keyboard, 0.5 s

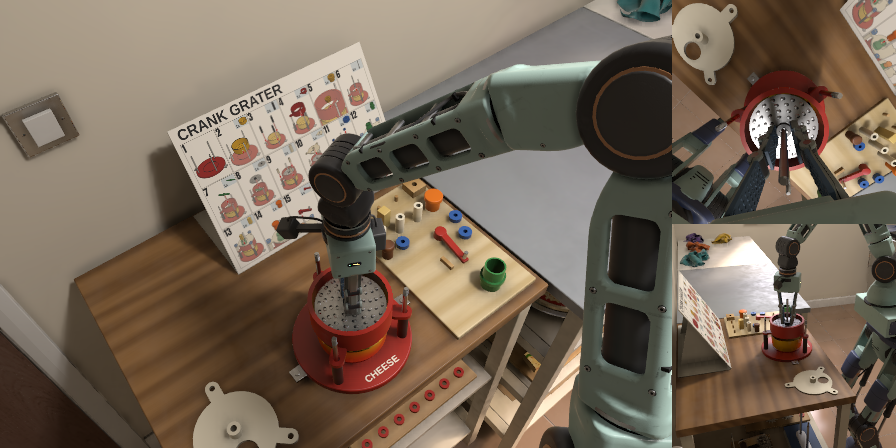R -15 753 477, -1 100 0, -18 0 98, 23. Base. Camera 889, -4 77 64, 100 5 0

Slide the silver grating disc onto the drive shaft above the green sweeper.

> z10
